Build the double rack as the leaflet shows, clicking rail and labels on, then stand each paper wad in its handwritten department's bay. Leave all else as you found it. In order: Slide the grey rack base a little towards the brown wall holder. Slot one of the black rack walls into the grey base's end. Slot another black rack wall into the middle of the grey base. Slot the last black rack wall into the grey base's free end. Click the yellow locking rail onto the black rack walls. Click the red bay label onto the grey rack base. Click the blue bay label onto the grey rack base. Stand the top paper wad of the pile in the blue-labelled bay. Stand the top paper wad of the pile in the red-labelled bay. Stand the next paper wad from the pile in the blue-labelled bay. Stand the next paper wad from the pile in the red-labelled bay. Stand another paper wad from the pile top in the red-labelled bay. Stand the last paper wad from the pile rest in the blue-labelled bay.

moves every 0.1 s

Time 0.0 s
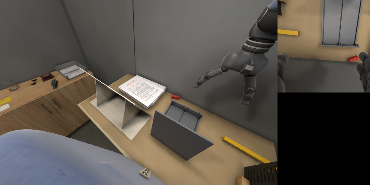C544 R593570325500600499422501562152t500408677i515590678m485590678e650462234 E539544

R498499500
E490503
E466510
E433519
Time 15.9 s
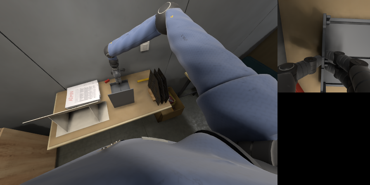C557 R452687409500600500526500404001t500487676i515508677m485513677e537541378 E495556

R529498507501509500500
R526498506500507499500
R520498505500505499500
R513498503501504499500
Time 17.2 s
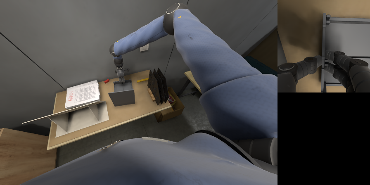C557 R459687411499600500514500401000t500487676i515508677m485510677e546542379 E495556

hold
hold
hold
R499499499500500500500
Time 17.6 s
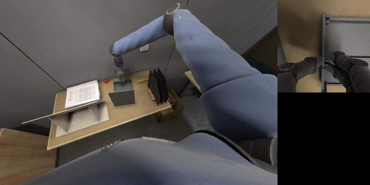C557 R459687412499600499513500401000t500487676i515508677m485510677e546542379 E495556

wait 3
Rt500526486i500479489m500482492
Rt500510495i500492496m500493497
Rt500499500i500501500m500501500
Rt500498500i500502500m500502500
Rt500497500i500503500m500503500
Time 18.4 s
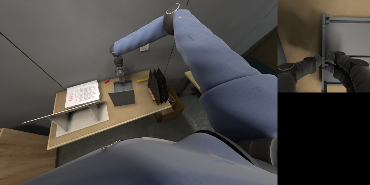C557 R459687412499600499513499401003t500485676i515510677m485512677e546542379 E495556

Rt500496500i500504500m500504500
Rt500490500i500514500m500511500
Rt500492501i500516501m500513501
Ri500516501m500512501
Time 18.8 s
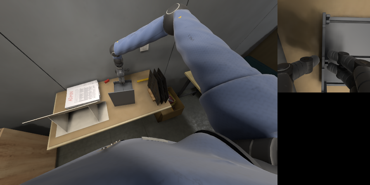C557 R459687412499600499513499401021t500477676i515520677m485521677e546542379 E495556

Ri500506501m500504501
Rt500499500i500499500m500500501
Ri500497500m500498500
R500497499m500498500
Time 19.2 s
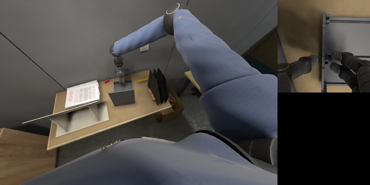C557 R459687412499600499513499401027t500475677i515525678m485525678e546542379 E495556

R502487499501498499500
R507475499501499499500t500503500i500498500m500496500
R517466493500506499500t500505500i500496500m500495500
R527462487500514500500m500495500
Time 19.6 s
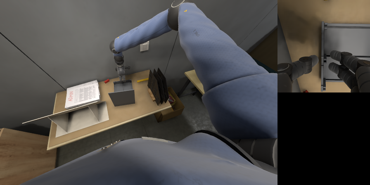C557 R463678411500600500510500401022t500478677i515523678m485521678e552535379 E495556

R537461483500520500500i500496500e545477498
R542461480499524500500t500502499i500499500m500498499
R544461479499525500500t500508497i500495498m500493497
R544462479498525500500t500501500i500499500m500499500
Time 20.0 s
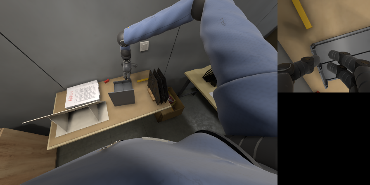C557 R481661403499600502477501403014t500482676i515519677m485517677e575525377 E495556

R544462479498525499500t500505499i500496499m500496499e550483489
R543462479499525499500t500496502i500500502m500503502e548480486
R543462479499525499500i500500501m500502501e548483484
R545463478498525499500i500501501e550484481
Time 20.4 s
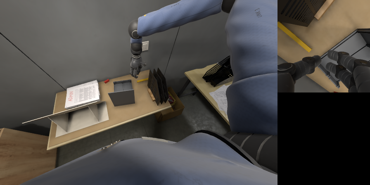C557 R500644394499600502442501419012t500482676i515518678m485517678e598517371 E495556

R545468479498524499500e549488480
R544473479499523499500e547491479
R539481481499521499500e541494480
R534488483498518500500e533489480
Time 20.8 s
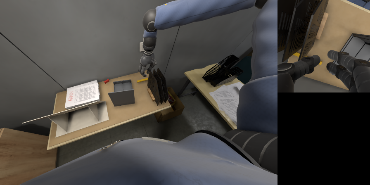C556 R519633386499600501418500443014t500481677i515518678m485517678e618511362 E495556

R533492484499516499500e530483479
R532495484499515499500e529490480
R525497486499512499500e525499485
R517498491499508500500e517504490
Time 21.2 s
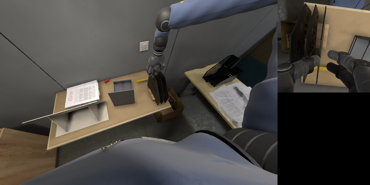C556 R533630380500600501407500463014t500481677i515518678m485517678e630507354 E495556

R508499495
R501500498500501499500
R498499499
hold
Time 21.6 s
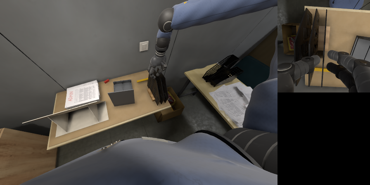C556 R535631379500600500406500466014t500481677i515518678m485517678e632507352 E495556

hold
hold
R500498498
hold
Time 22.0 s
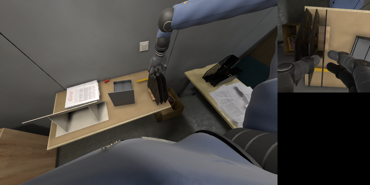C556 R536631379500600500406500466014t500481677i515518678m485517678e632507352 E495556

R499498498
hold
hold
R498507497
R498516495
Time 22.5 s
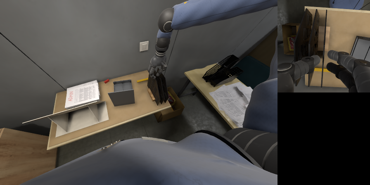C556 R536632378500600500406500466014t500481677i515518678m485517678e632508353 E495556

R499519496
R499516497t500504500i500496500m500496500
R499513498t500505500i500495500m500495500
R499509498t500505500i500495500m500495500e502506501
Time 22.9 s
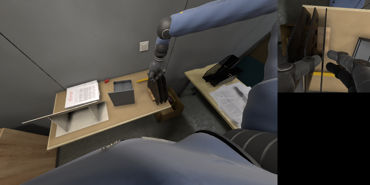C556 R536640377500600500406500466009t500483677i515515678m485515678e632513355 E495556

Rt500505500i500495500m500495500
Rt500505500i500495500m500495500
Rt500505500i500495500m500495500
R499499499t500506497i500495498m500495498
